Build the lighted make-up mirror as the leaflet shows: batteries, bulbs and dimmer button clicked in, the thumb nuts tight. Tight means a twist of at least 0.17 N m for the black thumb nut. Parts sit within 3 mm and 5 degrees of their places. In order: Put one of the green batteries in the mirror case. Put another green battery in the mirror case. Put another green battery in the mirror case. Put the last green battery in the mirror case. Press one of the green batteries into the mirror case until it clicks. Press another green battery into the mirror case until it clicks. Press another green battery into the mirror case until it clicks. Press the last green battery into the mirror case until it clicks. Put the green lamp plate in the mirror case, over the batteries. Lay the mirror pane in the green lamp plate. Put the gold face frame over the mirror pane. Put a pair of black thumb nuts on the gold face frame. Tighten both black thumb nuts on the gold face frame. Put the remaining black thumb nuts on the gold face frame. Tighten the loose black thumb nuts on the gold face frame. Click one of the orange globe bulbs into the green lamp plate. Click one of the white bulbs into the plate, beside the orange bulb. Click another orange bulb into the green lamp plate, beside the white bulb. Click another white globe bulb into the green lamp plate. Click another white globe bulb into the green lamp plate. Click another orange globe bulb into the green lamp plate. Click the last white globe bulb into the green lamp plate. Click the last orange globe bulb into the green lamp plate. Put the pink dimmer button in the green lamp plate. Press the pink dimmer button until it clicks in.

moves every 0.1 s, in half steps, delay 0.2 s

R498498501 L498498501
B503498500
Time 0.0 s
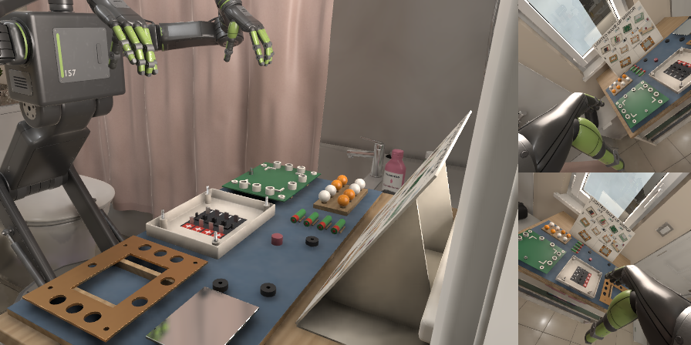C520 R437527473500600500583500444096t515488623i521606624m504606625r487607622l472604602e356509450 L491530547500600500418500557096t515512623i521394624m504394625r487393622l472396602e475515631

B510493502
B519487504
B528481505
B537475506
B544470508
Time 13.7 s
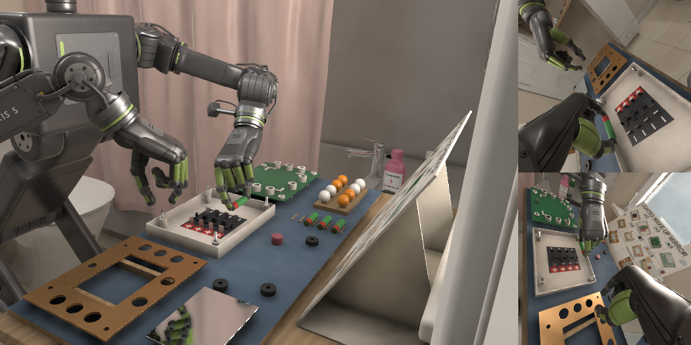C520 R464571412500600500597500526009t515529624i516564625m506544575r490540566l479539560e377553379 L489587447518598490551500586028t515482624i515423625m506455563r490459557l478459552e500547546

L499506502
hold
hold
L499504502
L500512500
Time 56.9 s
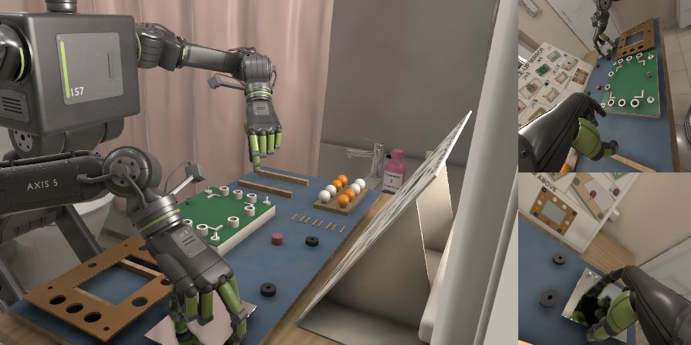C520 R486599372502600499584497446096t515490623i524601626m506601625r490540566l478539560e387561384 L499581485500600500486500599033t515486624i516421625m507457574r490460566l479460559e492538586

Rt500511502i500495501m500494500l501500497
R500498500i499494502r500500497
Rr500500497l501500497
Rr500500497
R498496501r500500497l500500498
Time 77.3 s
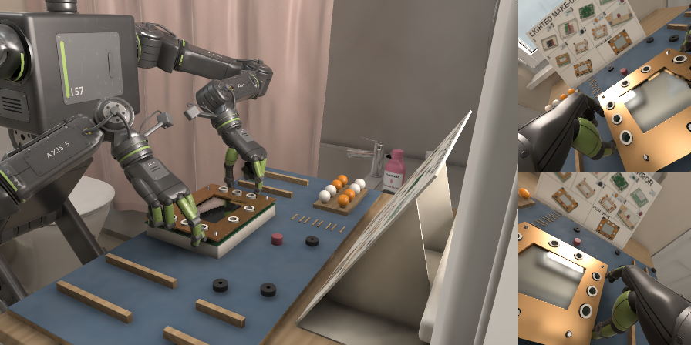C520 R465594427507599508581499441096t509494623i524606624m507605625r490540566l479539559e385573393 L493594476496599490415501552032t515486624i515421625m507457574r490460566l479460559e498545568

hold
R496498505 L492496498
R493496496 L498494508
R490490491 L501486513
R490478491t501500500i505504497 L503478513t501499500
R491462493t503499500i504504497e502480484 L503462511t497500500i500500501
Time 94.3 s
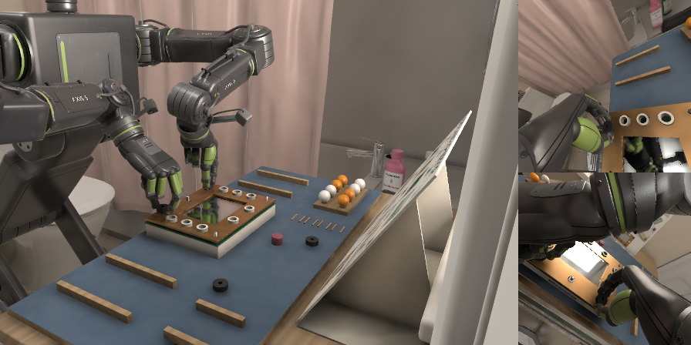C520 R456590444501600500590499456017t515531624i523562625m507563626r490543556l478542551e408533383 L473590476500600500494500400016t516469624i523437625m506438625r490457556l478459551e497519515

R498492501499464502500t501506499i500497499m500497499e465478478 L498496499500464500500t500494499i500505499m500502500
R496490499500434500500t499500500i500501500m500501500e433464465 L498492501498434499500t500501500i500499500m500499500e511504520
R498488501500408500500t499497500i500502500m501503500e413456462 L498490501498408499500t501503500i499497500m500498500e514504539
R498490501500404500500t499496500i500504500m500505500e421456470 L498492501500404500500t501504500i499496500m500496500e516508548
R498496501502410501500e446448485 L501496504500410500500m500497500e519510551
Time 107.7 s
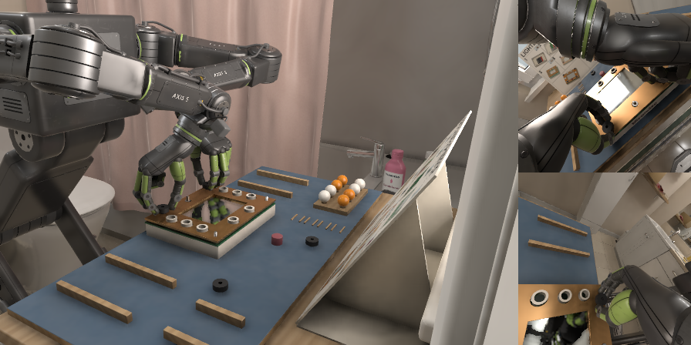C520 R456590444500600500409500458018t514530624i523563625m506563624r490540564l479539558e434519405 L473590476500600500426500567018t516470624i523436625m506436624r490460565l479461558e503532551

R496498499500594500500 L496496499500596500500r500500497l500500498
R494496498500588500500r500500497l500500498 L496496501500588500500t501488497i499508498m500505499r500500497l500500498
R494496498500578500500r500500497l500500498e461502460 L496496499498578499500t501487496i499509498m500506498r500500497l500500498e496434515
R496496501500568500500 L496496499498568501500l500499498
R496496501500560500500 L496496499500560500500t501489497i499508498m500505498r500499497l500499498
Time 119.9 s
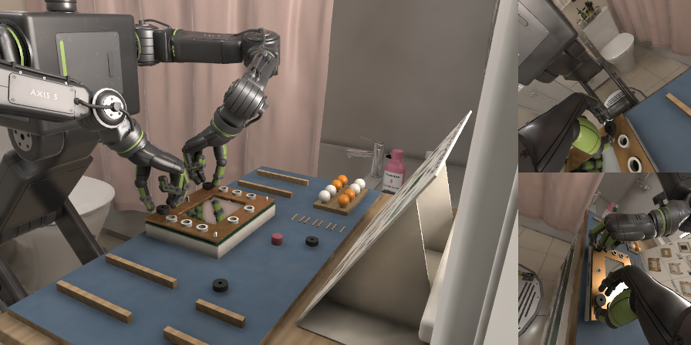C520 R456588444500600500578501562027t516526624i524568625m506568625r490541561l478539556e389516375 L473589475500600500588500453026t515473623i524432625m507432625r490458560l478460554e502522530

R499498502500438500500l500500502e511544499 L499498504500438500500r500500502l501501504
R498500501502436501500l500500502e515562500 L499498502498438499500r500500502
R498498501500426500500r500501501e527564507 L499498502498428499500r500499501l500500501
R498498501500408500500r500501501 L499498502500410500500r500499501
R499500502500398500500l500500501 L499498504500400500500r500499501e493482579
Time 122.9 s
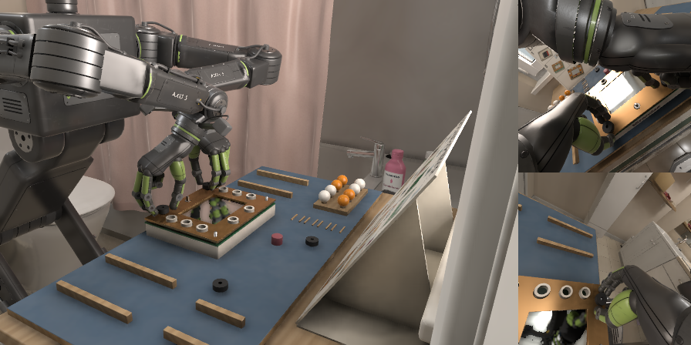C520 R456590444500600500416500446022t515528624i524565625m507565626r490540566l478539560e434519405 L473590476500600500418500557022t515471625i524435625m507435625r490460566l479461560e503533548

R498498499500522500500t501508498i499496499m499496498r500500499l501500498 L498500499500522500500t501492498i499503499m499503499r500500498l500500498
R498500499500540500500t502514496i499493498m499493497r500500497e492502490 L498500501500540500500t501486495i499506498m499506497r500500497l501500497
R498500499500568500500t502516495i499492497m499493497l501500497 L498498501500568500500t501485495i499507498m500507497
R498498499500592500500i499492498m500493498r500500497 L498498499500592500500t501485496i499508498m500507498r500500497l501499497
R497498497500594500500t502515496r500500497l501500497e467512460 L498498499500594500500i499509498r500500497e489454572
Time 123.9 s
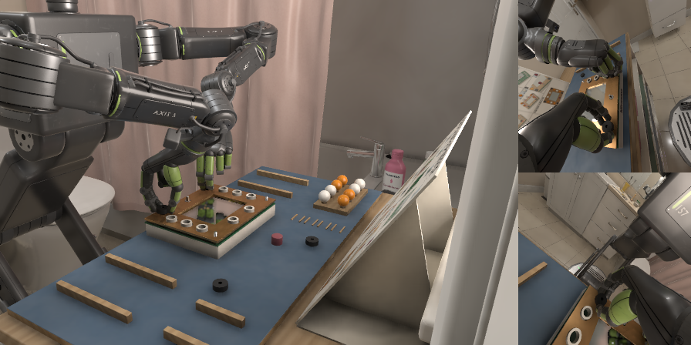C520 R456590444500600500414500551017t513530624i524562625m506561625r491540559l479539554e423523392 L473590476500600500514500599017t515468624i523436625m506437625r491460559l479460554e501515568

R496496499500558500500t503506499m500499500 L499498498500560500500t500493498i499504499m500502499r500499498e505508481
R496496499498562499500t503504499i500498499m500499500r500502500l500501500 L499498498501564498500r500499498l500499499e507548489
R496496501498564499500r500501501 L496498499500566500500t499489497i500505499m500503499l500499499e506574487
R496498501501572498500l500500501 L496498499500576500500t499486496i500507498m500504499r500499499e507566467
R494498498501590498500t503507498m500498499r500500501 L496498499500592500500t499484495m500505498r500499500
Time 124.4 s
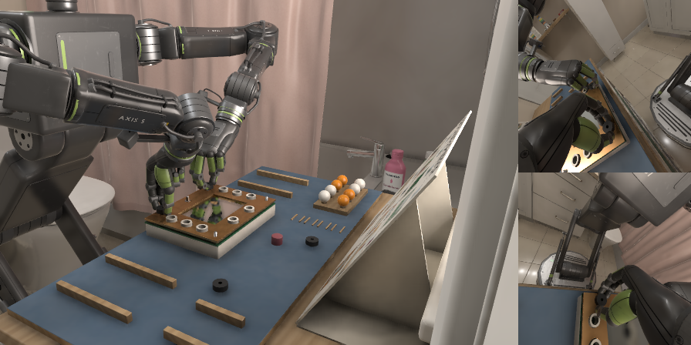C520 R457590444500600499450500587019t514529624i524563625m506562625r490542558l479540552e414522386 L474590476501600500560499580018t516469624i523436625m506437624r490458556l478459551e502518565

R494496498500600500500t503510498i499497500m500498499e428476468 L496498499500600500500
R494496500498598499500t503511497i499496499m500496498r500501499l500501499 L496498499502600501500i498508497m500506498
R493498502499590498500t503512497i499494498m500495498r500501498e458444488 L496498499502594499500i498508498e504506410
R495496503501570498500t503511497l500501498 L496498501501574498500
R495496503501554498500t503510497r500501498 L496498501500556500500
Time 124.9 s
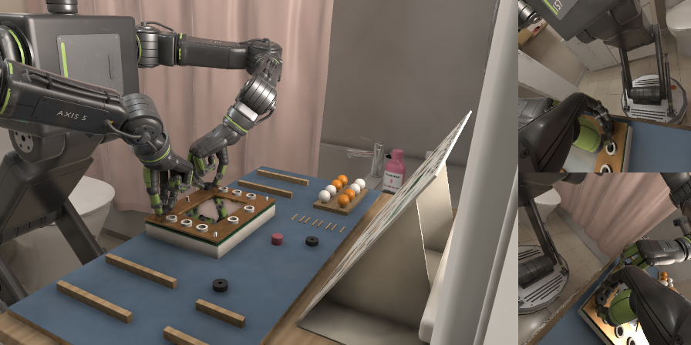C520 R456590443499600499532501595017t514530624i524563625m507562625r490542558l478541553e397517378 L474590476500600500600500509017t515469624i524437625m506438624r490457556l478458551e504529550

R495498505498546499500 L496498501502548501500
R493496504498544499500e492490500 L496498501502548499500t499487496i499507498m500504499e494496453
R493496504498550499500t504512497m499495498e477544485 L496500501501554498500t499489497i499506498m500503499e493484448
R493496504498560499500e472580480 L496500501501562498500
R495496505499566498500t504513497e483588487 L496498501501568498500t498490497i499505498m500502499
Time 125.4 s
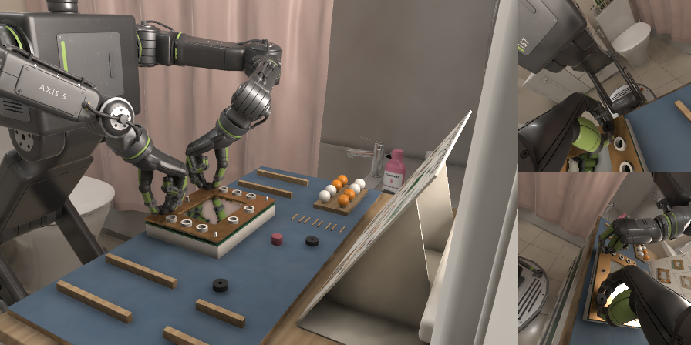C520 R456590443499600500574501567017t514530624i524563625m507562625r490543556l478542551e394506378 L474590476499600499591500458017t515469624i523437625m506438625r490457556l478458551e503529536

R497496503499574498500i499493498m500493497 L496500501501576498500
R497496503498588499500 L496500499501590498500e480476436
R498496506499594498500t504509497i499493498m500494497 L498500501501594498500t498486496i499508498m500505498e480462436
R498494506499586498500t503508497i499494498m500495498 L498498501502586499500t499485495i499510497m500506498
R498494506499568498500t503508498 L498498501502570499500
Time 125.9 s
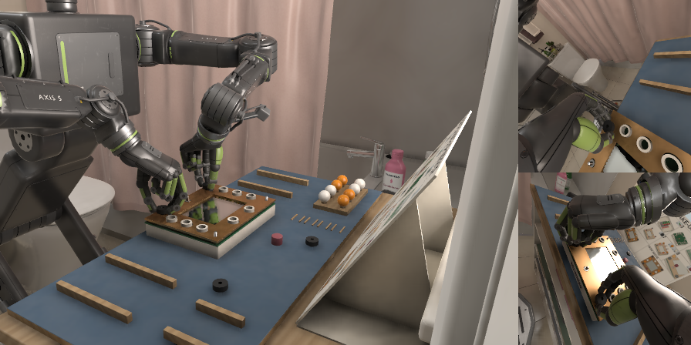C520 R456590444499600501600501494017t514531624i524563625m506562625r490543556l478542551e397527377 L473590475500600499534499406017t515468624i523436625m506437625r490457556l478458551e499522519

R498496506496548499500t503509497i499493498 L498500501501550498500
R498494506496530499500t504514496i498492498m500493497 L498498501499530498500e494492486
Rt504515496i498491498m500492497 L498498501499514498500
R499494504 Lt499488496i499509497m500505498
Lt499487496m500506498
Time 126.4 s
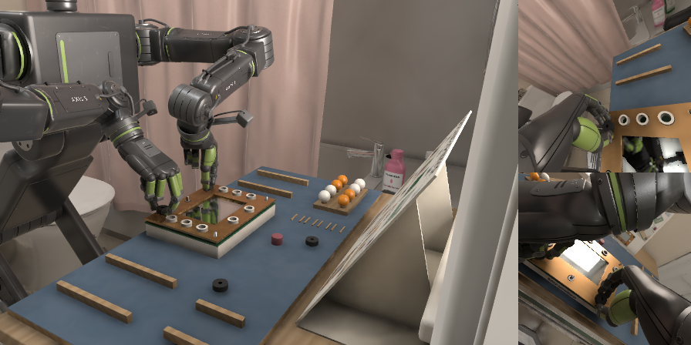C520 R456590444500600500590500456017t514531624i524563625m506563625r490543556l478542551e407532383 L473590475500600500495500400016t515468624i524436625m506437625r490457556l478458551e497520515

Rt503512497i499493498m499494498 Lt499486496i498510497
R499496504500496500500t502507498i499496499m499496499 L499498502500496500500t499492498i499506499m500504499
R498496501500490500500t500501500i500499500m500499500 L500498500500486500500t500499500i500501500m500501500
R498494499500478500500t500498500i500502500m501502500 L501498502500464500500t500502500i500498500m500498500
R498492499500460500500t500496500i500503500m501504500 L501494502498432499500t500504500i500496500m500496500
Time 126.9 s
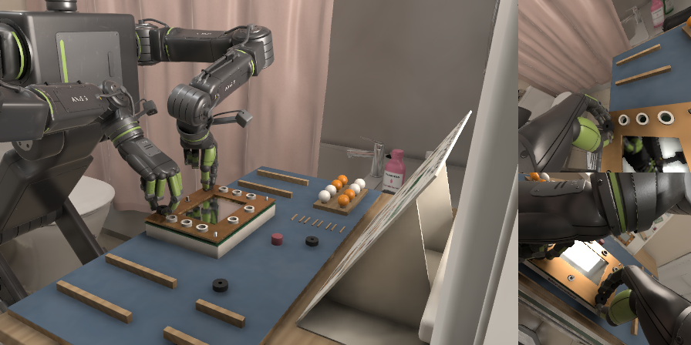C520 R456590444500600500590500457017t514531624i523564626m506563625r490543556l478542551e408532383 L473590475500600500497500400017t514468624i524436625m506437625r490457556l478458551e497520515

R500490500500444500500t500496500i500504500m500505500 L499492504498406499500i500496500
R500492500500438500500m500503500 L501492504500396500500i500498500e519506551
R502496501500436500500m500502500r500499501l500500501 L501496504500396500500t501502500m500499500r500501502l500501502e520500562
R499498502500438500500t500499500r500498503l501499504 L499498504500396500500t501502500m500499500r500503503l500501503
R499498502500438500500t501499500i500500499r500497505l500499503e465468490 L498498506498396501500t501502500m500499500r500502506l501502506e518506584
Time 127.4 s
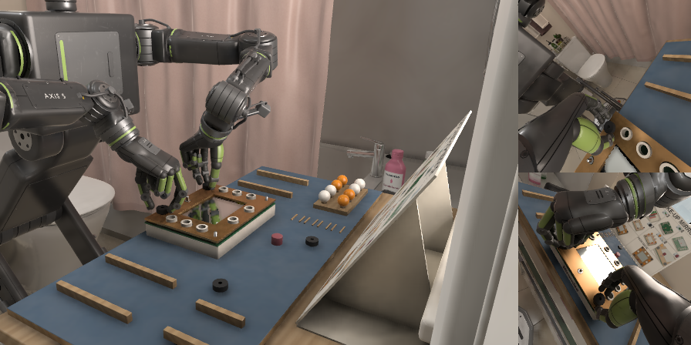C520 R456589443500600500600500501027t514526624i524569626m507568626r490543556l478542551e396528377 L473589475500600500566500425025t514472624i524432625m506433625r490457556l478458551e500522523

R499498502500436500500r500498506l501498505 L499496504498396499500t500502500m500499500r500501504l500501504
R499498502500436500500r500500504l500500503 L499496504500396500500r500500503l500500503e508496593
R499498502500436500500t500499500r500500502l500500503 L497498503498394501500r500500502l500500502
R501498502500438500500r500500502l500500502e510478503 L497498503498396499500r500500502e495486592
R501500502502438501500r500500502 L497500503500398500500r500500502
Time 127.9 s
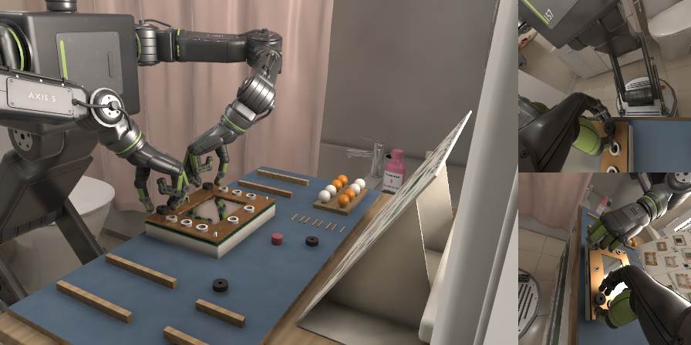C520 R456589443499600499579501561028t515525624i524569625m507568626r490541563l478540557e389517375 L473589476500600500597500523028t515475624i524432625m506431625r490460563l478460557e504522550

R499498502502442499500r500500502e517502505 L498496501498406501500r500500502l500500501e487462561
R499496504501452498500r500500502l501500501 L496496501498422501500
R497498503500462500500 L496498501498438499500e491454518
R498498501502466501500l500499501 L498498499500444500500r500500501l501501501
R498498501502466501500 L496498499500446500500e496484513
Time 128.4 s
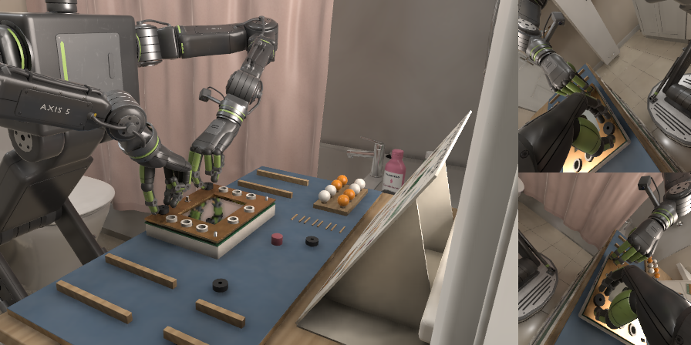C520 R457589444500600500546500589029t515525624i524569625m507568626r490540566l479540559e392517376 L473589476500600500556500583028t515475624i524432625m506431625r490460565l478460559e502515564

R498498501500466500500 L494498500500446500500e499528520
R498500501498466499500 L498498501500444500500e500554523
R499498502500466500500 L500498500500444500500e502566523
R499500502500466500500 L500500500500440500500
R499504502500462500500 L500504500500434500500
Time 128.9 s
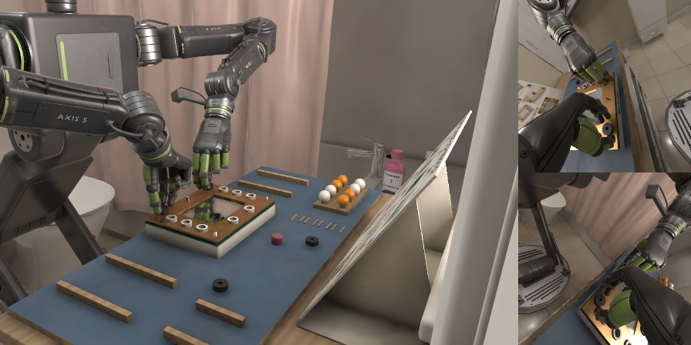C520 R456589444500600500513500599029t515525624i524569625m507568626r490540566l478539560e398521377 L472589476500600501504499600028t515475624i524432625m506431625r490460566l479461560e501520569

R498506501500466500500 L501504498498442499500
R498506499500476500500 L499506498498458499500
R498506499500486500500 L498504499499476498500
L498502501501490498500
hold
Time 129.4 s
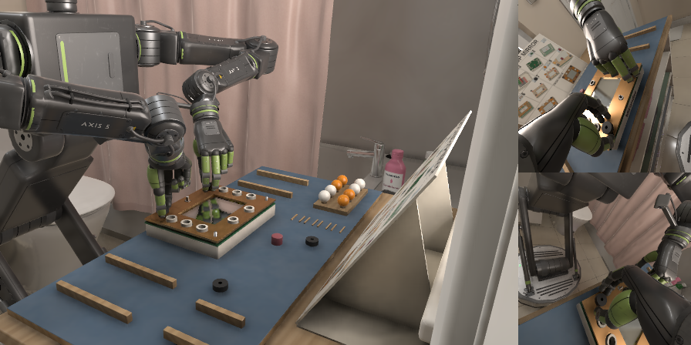C520 R456590444500600500487500599029t515525624i524569625m507568626r490540566l478539560e403524380 L473591476500600500462500592028t515475624i524432625m506431625r490460566l479461560e502528566

Rm499501500
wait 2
Rt500504500i500496500m500495500 Lt500496500i500505500m500505500
R500498500
Rt500504500i500496500m500495500 Lt500496500i500505500m500505500
Rt500504500i500496500m500496500 L498500499500502500500t500497500i500504500m500500499
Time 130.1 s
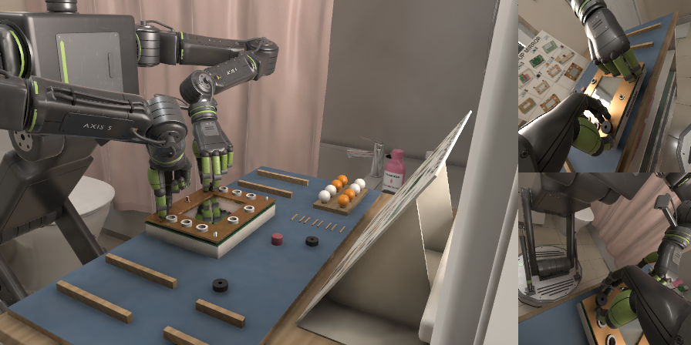C520 R457591444500600500486500599023t515528624i524566625m506565626r490540566l478539560e403525380 L473591476500600500460500592022t515472624i524435625m506434626r490460566l479461560e502529564

R498498501500502500500t500504500i500496500 Lt500497500m500500499
R498498501500504500500t500505498i499498499m500497498 L498498501500504500500t500501500i499500500m500501500
R498498499500512500500t502518494i499493497m500492496r500500497l501501498 L498498501500510500500t501490497i499505498m500507498r500499498l500500499
R498498499498522499500t503528489i498488496m499487494e484488491 L499498502500522500500t502482494i498509497m499511496r500500497l500500497
R498498499498546499500t503529488i498487495m499486493r500500497l501501497 L498500501500546500500t502479493i498510497m499511496l501500497
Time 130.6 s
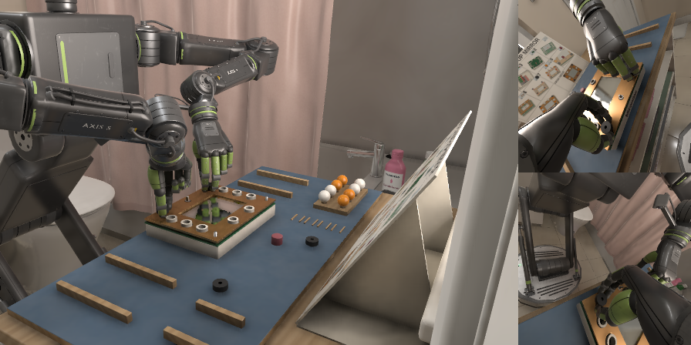C520 R457591444500600500489500599019t515529624i524563625m506563625r490540566l478539560e403525380 L473591476500600500462500593019t515471624i524438625m506435625r490460566l479461560e502529565

R498496501500568500500t504529488i497485495m500485493r500500497e476494489 L497498503500568500500t501479493i498510497m499511496r500500497e497450520
R498496501501574498500m500486494l500500498e456472486 L497498503499574502500t500478492i498511496m500511496r500500497l501499497e498462508
R498496499499568498500r500500497l500500498 L498498501499568502500t500477491i498513495m500513495e500446492
R498496499500556500500r500500497l500500498 L500496500498556499500t500474489i498514495m500514494r500500497l500500498
R500496500501540498500t507527489i498486495m500487494l500501498 L500496500498540499500t500473489r500500497l500500498
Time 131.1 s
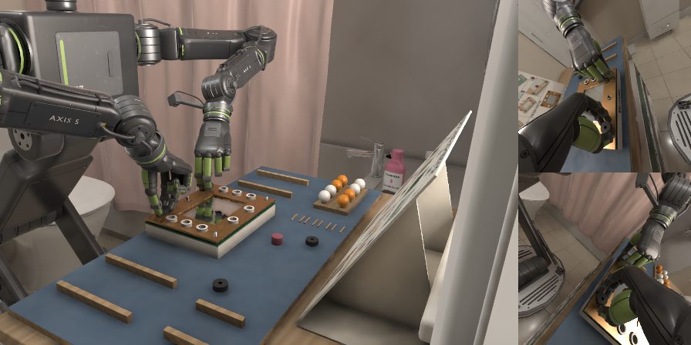C520 R456591443500600500539500592015t513532623i524562625m506561625r490540561l479540556e395520376 L473591476500600500512500599014t517468624i523440625m506437625r491460561l479461555e501521569

R500496500501524498500t507525490i498487495r500501497l500501498 L498496499500524500500t499474489m500513494l500500498
R500496500500512500500t508524491i498488496m500488495l500501498 L498496499t498476490i499512495m500512495r499499498l500499498
Rt508522492i497490497m500489495l500501498 L498496499500504500500t498478492i499511496m500510496
Rt508521493r499501499 Lt497480493i499510497m500509496l500499499
Rt507520493i497490497m500490496 Lt497482493i499508497r500499499l500499499
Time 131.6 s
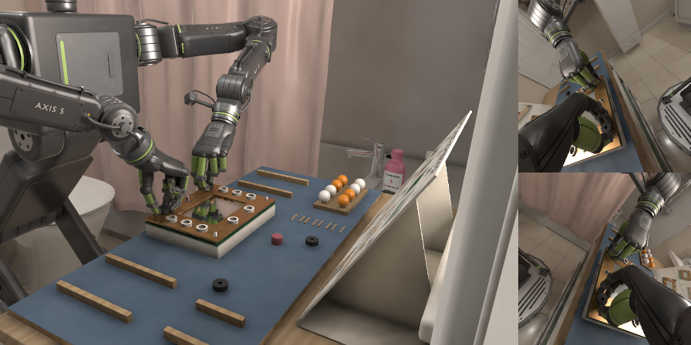C520 R456591443500600500561500579015t512532623i525562625m506561625r491541557l478541552e391516376 L473591476500600500537500593014t517468624i523440625m506438625r490460558l479460552e501515566

Rt507519494i497490497r499501499l500500499 Lt496483494m500508497
R499498502500496500500t504511497i499495498m500495498 L498496499500496500500t498490497i499504498m500504498
R498498501500484500500t500501500i500499500m500499500r501500500l500500501 L498496499500484500500t500499500i499500500m500501500r500501501l500501500
R498498501500470500500t500499500i500502500m500502500l500500501 L498498499500470500500t500502500i500498500m500498500l500501501e499512512
R498498501499454502500t500497500i500504500m500504500e519516505 L498500501500454500500t500503500i500496500m500496500e498532514
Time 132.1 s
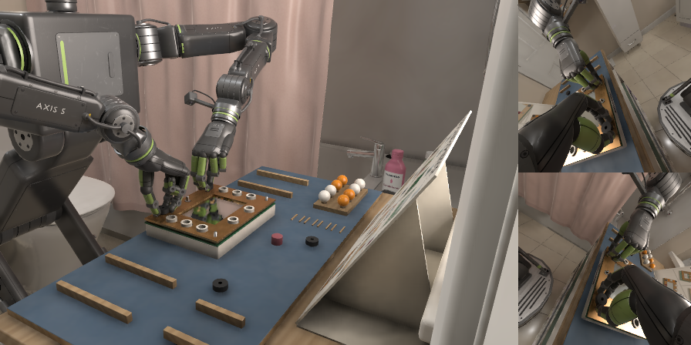C520 R456591444500600500559500581016t513531624i524562625m506561625r490542556l478542551e391516376 L473591476500600500535500594016t517469624i524439625m507437625r490459557l478459551e501515566

R498498501500442500500t500495500i500506500m500506500r500499502l500500501 L499500504501442498500t500505499i500493500m500494499r500500502l501500502
R497498503500436500500t501495500i499506500m500506500r499499504l501498503 L499498502500436500500t499504500m500494500r500501503l501501504
R498500501500434500500t501497500i499502500l501498505 L498498499500434500500m500497500r500499504l500501503
R500498500500438500500t501499500m500501500r500499506e545512517 L498498499500438500500m500500501r500500503
R500498500502452501500t501500500l500500503 L498498499498450499500t499500500m500501500r500500502l500500502
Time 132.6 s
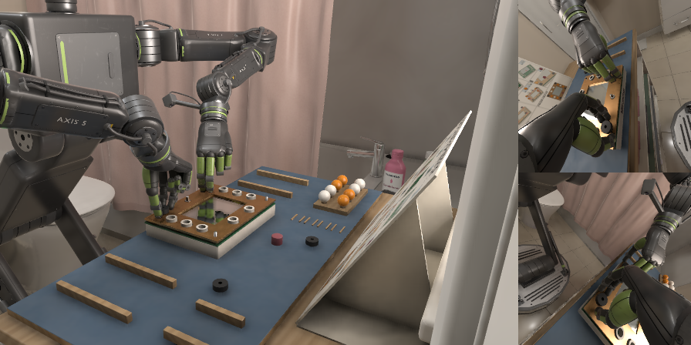C520 R456590444500600500515500599029t514525624i524570625m506569625r490541559l478540554e396521377 L473591476500600500487500599029t517475624i523432625m507431625r490460560l479460555e501522569

R500498500500474500500r500500504l500500502 L500498500498474499500r500500502
Rr500500502l500500502 Lr500500502
R498498501r500500502 Lr500500502l500500502
Lr500500502
Rt500504500i500496500m500495500l501499501 Lt500496500i500504500m500505500r500500502l501500502
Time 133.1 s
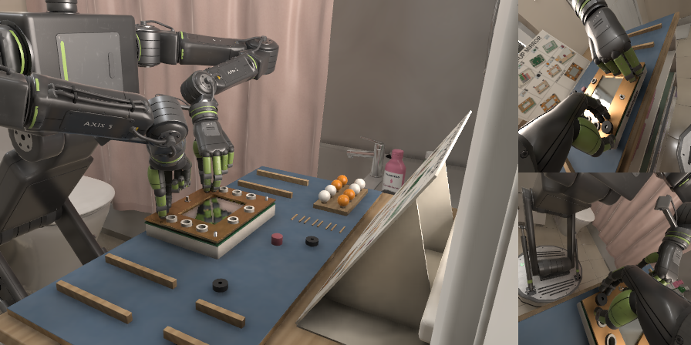C520 R457590444500600500486500599029t515525624i524569625m506569625r490540565l478540559e404523380 L473591476500600499460501591029t516476624i523432625m507431625r490460564l478461557e502528565

hold
Rt500504500i500496500m500495500 Lm500505500
R498498499500502500500t500504500i500496500m500496500 Lt499497500i500504500m500504500
Ri500496500 Lt499497500m499500500
R498498499501502498500t500501500i500499500m500498499 L498498501500502500500t500496500
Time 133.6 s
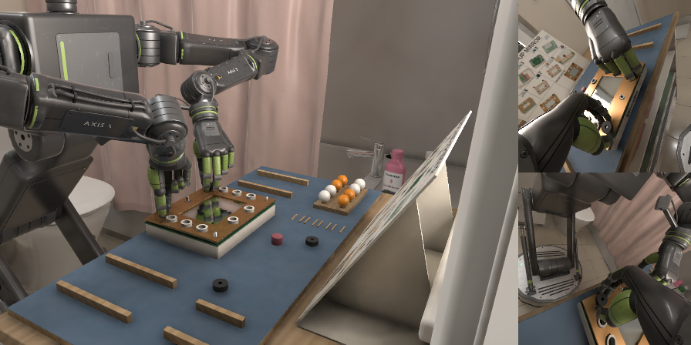C520 R456591444500600500486500599021t515529624i524565625m506564626r490540566l479539560e404523380 L473591476500600500460500592021t516472624i523436625m507436625r490460566l479461559e502528565

R498498499501506498500t501513496i499494498m500493497r500501498l500500498 L498500501500506500500t501492498i500503499m500505498r500500499
R498500499500514500500t503525491i498488496m499487494r500500497l500500497 L498500501500514500500t502483494i499508497m500511496r500500497l500500497
R498498499499528502500t504530487i498485494m499484492 L498498501502528501500t502479492i498510496m500513495
R498498501498552499500t504528488m499485493r500500497l501500497e464482486 L498498501502554501500t501480493r500500497e497464520
R498498501498572499500t505529488i497484495m499484493r500500497 L496498501500572500500i498511496r500500497l501499498
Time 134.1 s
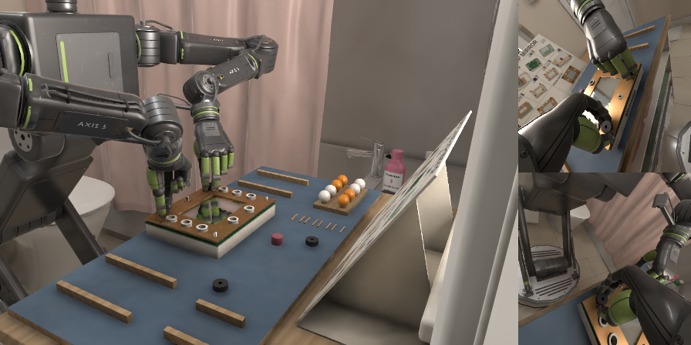C520 R456591443500600500494500600016t514532624i524563625m506562625r490540564l479539557e402523379 L473591476500600500467500594016t517469624i524438625m506437625r490460564l479461558e502527566

R498496501501572498500t507529488i497485495l501501498 L496498501498572499500t498480493i499511497r500500497l501499498e498444499
R500498500501566498500t510527489i497487495r500500497l500500498e474466495 L498498501500564500500t498477491i499512496m499512495r500500497l500499498
R500498500500552500500t511525491i497489496m500486494l500500498 L498496499500552500500t498474489i499514495m499513494r500500497l500500498
R500496500500536500500t511520493i497491497m501489496r499500497l500500498 L498496499498536499500t498471488i498515495m500515494l500500498
R500498500500522500500t511518494i497493497m500490496l500501498 L498496499498522499500r500499498l500499498
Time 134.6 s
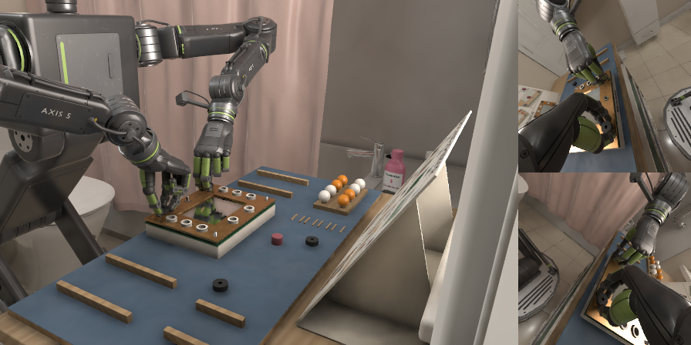C520 R456591444500600500551500586014t509532623i525561625m505562625r491540560l479539554e393517376 L473591476500600501525499597015t519469624i524438625m505439625r491460560l479460554e501515567

Rt511515496i498494498m500491497r500501498 Ll500499498
Rt512513496i498495498m499492497l500501499 L496496499t495473489i497512496m500513494r499499498
Rr500501499l500501499 Lt493477491i498510496m500510495r499499499l500499499
Lt495481493i498508497m500508496
R498498499500494500500t505507499i499497500m500496499 L496496501500494500500t496491498i499504499m500504499
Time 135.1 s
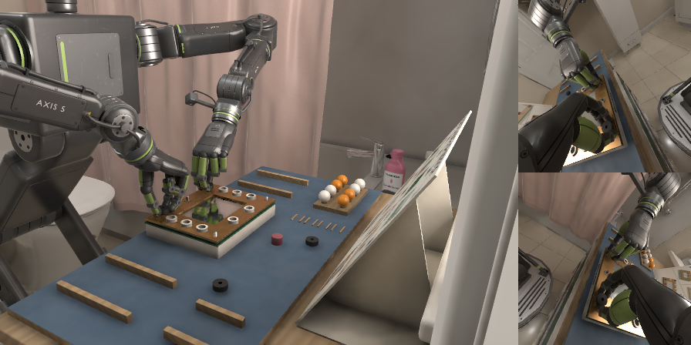C520 R456591444500600500561500579016t511531624i524562625m506562626r491541557l479540552e392514376 L473591476500600500537500593015t520469624i524439625m506440625r490459557l479459552e501513566

R500498500500482500500t499500500i500499500m500501500l500499501 L494498500500482500500t501500500i500500501m500500501r501500501l500501500
R500498500500466500500t499498500i500502500m500503500 L493498502502466501500t500502500i500498500m500498500e499518510
R500500500500452500500t499496500i500504500m500505500 L493500502502452501500t501503499i500496499m500496499
R500498500500440500500t501494500i500506500m500507500r500500502l501500502 L495502503500440500500t499505500i500493500m500493499r500501502l501501502
R499498502500436500500t502496500i500506500m500505500r500499504 L498500501500434500500t497504500i500495500m501493499r499500504l500501503
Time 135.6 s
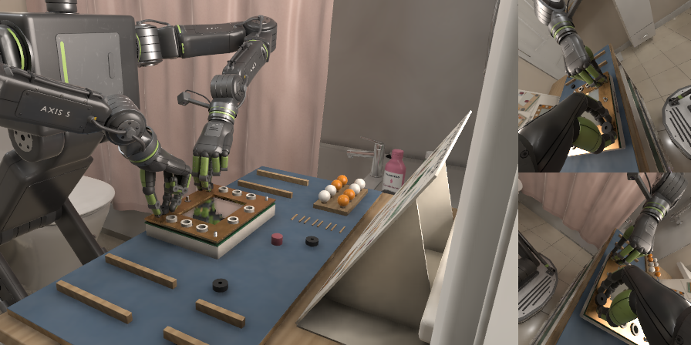C520 R457591443500600500541500591021t511529624i524565625m506565626r490541557l478540552e394517376 L473591476500600501515499599020t520472624i524437625m506436626r491459557l478459551e501517568

R499498504500436500500t503498500i500502500l501499505e542520514 L500498500500436500500t496502501r499501503l500501503
R499498502500440500500r500500506 L500498500499440498500m500499500l500501505
R500498500500456500500m500499500l500499502 L498498499499456498500t498500500r500500502
R498500499500480500500t501500501l500500502 L498498499500478500500r500500502l501501504
Rr500500502l500500502 L498498499500494500500r500500502l501500502
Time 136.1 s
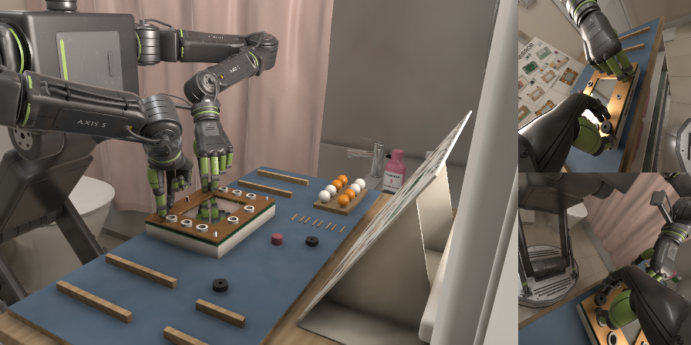C520 R457590444500600500491500600030t514525624i524569625m506570626r490540563l479539557e402522379 L473591476500600500464500593029t516475625i524432625m506430625r490460561l478461556e502525565

Lr500500502
Lr500500502l500500501
Rt500506500i500495500m500494500l500500501 Lt499495500i500503500m500504500r500500502
Lr500500502
Rt500506500i500495500m500494500 L498498499500502500500t500495500i500504500m500504500
Rt501506498m500497498 Lt500496500i500504500m500504500
